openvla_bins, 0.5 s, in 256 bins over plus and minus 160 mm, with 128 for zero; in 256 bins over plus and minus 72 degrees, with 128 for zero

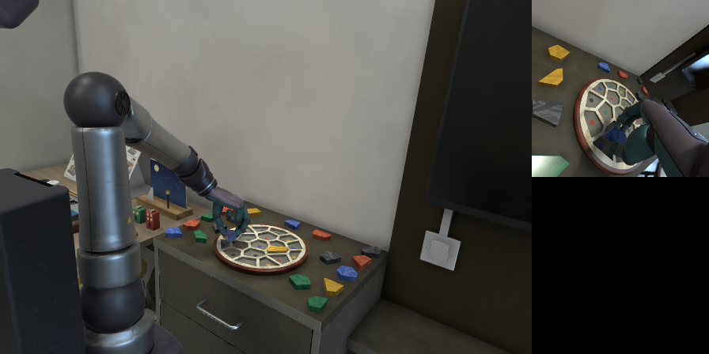R -95 146 1071, 3 97 23, 97 -8 22, 19, tips 15 30 124, 23 64 125, 6 64 125, -10 42 56, -22 42 51. Base. Camera 548, 6 -94 -32

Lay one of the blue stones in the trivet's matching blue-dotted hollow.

126 135 130 128 130 128 12 128 128 128 128 128 128 128 128 128 128 128 128 128 128 128 128 128 128
